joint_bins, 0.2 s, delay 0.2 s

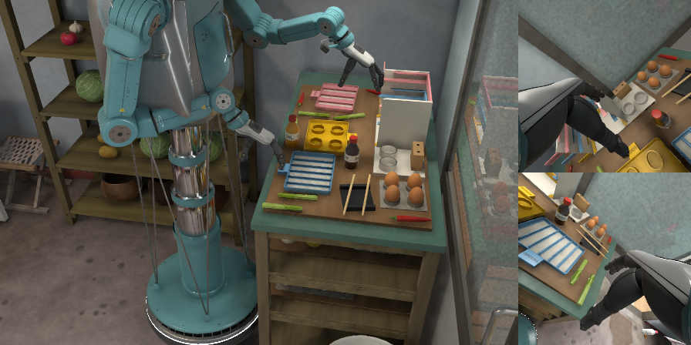R joints -21 6 -35 121 -29 -68 36, 271 -85 950, 0 0 -100, 100 0 0, 96, tips 15 -12 123, 21 106 124, 4 106 125. L joints 21 23 -18 103 16 -79 22, 502 243 1055, 0 0 -100, -100 0 0, 96, tips 15 12 123, 21 -106 124, 4 -106 125. Torso joints 517. Base. Camera 626 -1296 1836, -23 77 -59, 96 27 -3

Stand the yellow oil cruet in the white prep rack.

128 128 128 128 127 128 128 255 128 128 128 128 128 128 128 128 128 128 128 128 128 128 128 128 255 128 128 128 128 128 128 128 128 128 128 128 130 127
